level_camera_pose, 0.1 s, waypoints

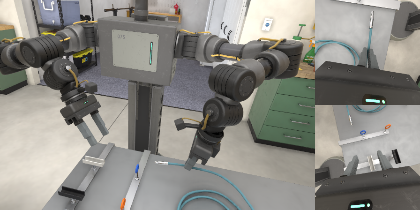R -150 379 466, 53 80 -29, -27 -16 -95, 56. L 130 438 430, -24 97 9, 33 -1 94, 6. Camera 514, 4 48 87, 100 -7 0
R463595367553580471473484405056 L532609358476597509533499594006

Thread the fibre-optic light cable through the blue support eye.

R463595367554579472473485405056 L528607352480598509539500592000
